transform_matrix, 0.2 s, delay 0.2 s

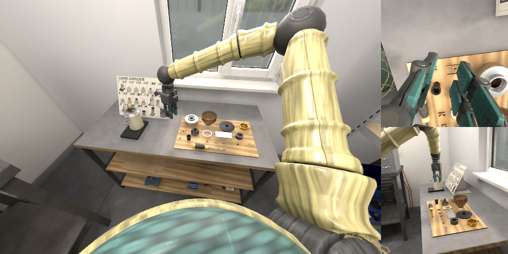R 741 -65 189, 1 1 -100, 68 -73 0, 30. Camera 129 -22 666, 69 -18 -70, -26 -97 0
matrix: 0.730 0.683 0.012 0.741 0.683 -0.730 0.008 -0.065 0.014 0.002 -1.000 0.189; gripper: 0.030

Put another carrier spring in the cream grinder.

matrix: 0.767 0.641 0.005 0.697 0.641 -0.767 0.005 -0.156 0.007 -0.001 -1.000 0.171; gripper: 0.033
